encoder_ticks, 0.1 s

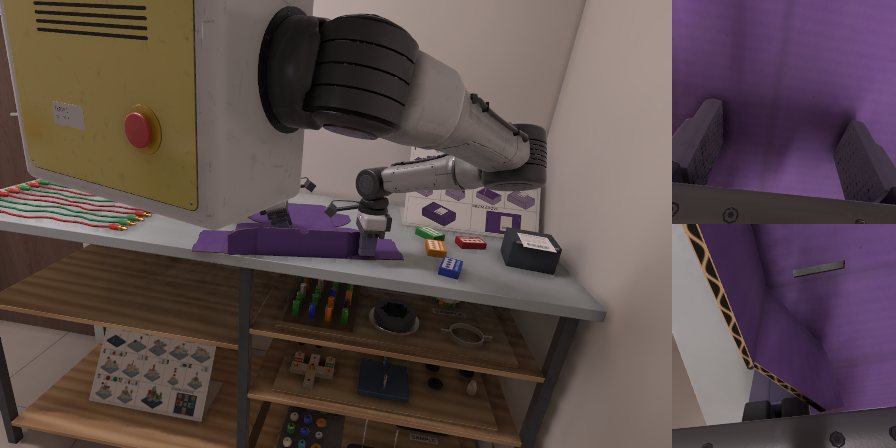R joints 74 31 -104 97 73 -70 -51, 494 -126 25, 0 0 -100, 85 52 0, 0. L joints 76 36 -110 101 66 -46 15, 500 117 20, 17 -29 -94, -86 -51 0, 86. Torso joints 488. Base. Camera -369 -392 415, 87 36 -34, 41 -90 10
2895,2401,860,3146,2879,1253,1468,0,2909,2461,801,3200,2803,1519,2214,86,488,0,0,2048

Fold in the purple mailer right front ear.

2895,2373,869,3108,2890,1250,1456,0,2898,2457,798,3194,2794,1529,2215,86,488,0,0,2048
